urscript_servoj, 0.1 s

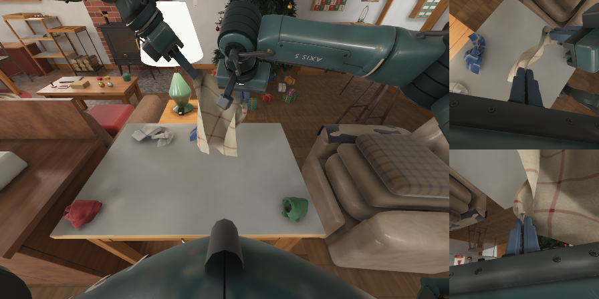R joints 103 19 -88 96 -112 96 -91, 540 -55 1095, 56 -15 -82, 26 97 0, 2. L joints 134 30 -127 85 -35 53 -30, 546 82 1161, 25 -51 -82, -90 -43 0, 2. Torso joints 389. Base. Head 0 45. Camera 111 0 1320, 71 0 -71, 0 -100 0
servoj([1.8063, 0.3335, -1.5384, 1.6742, -1.9552, 1.6668, -1.5881]) # right
rq_move(250) # right
servoj([2.3422, 0.5269, -2.2138, 1.4824, -0.6133, 0.9312, -0.5299]) # left
rq_move(251) # left
set_torso([0.389])
set_base([0.000, 0.000, 0.0000])
set_head([-0.0007, 0.7865])

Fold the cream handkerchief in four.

rq_move(248) # right
servoj([2.3416, 0.5270, -2.2130, 1.4820, -0.6136, 0.9317, -0.5302]) # left
rq_move(248) # left
